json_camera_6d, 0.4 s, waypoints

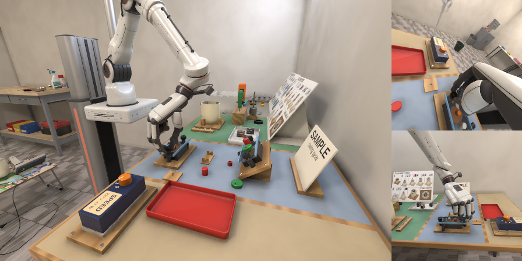R -99 62 642, 3 94 34, -90 17 -40, 5, tips 15 54 174, 34 86 178, 7 74 174, -15 60 80, -31 59 73. Base. Camera 340, -3 -94 -34
{"arm": {"position": [-0.099, 0.062, 0.642], "rotation": [0.433, 0.294, -0.852, -0.901, 0.170, -0.399], "gripper": 0.005, "thumb": [0.015, 0.054, 0.174], "index": [0.034, 0.086, 0.178], "middle": [0.007, 0.074, 0.174], "ring": [-0.015, 0.060, 0.080], "little": [-0.031, 0.059, 0.073]}, "base": [0.000, 0.000, 0.000]}

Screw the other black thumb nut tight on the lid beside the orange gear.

{"arm": {"position": [-0.099, 0.062, 0.640], "rotation": [0.426, 0.299, -0.854, -0.904, 0.168, -0.392], "gripper": 0.032, "thumb": [0.023, 0.039, 0.177], "index": [0.033, 0.092, 0.178], "middle": [0.009, 0.095, 0.178], "ring": [-0.014, 0.057, 0.092], "little": [-0.030, 0.055, 0.083]}, "base": [0.000, 0.000, 0.000]}
